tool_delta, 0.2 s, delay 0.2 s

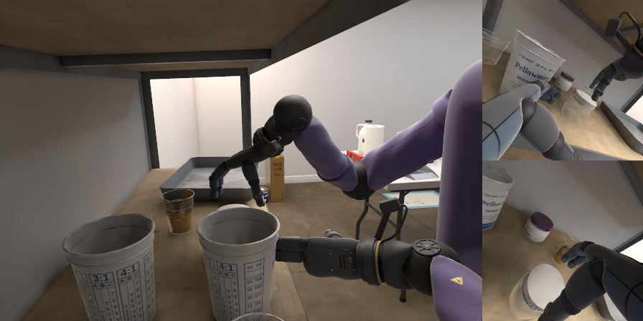R -16 221 567, -8 100 2, -89 -8 45, 83, tips 17 -11 104, 26 92 107, 7 92 107. L 96 271 471, -28 29 92, 96 2 28, 83, tips 17 19 100, 26 -100 102, 7 -100 102. Camera 339, -1 25 97, 100 4 0

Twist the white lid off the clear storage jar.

R506503501507496504500t500500500i500500500m500500500 L493494511507505496500t500499500i500500500m500500500
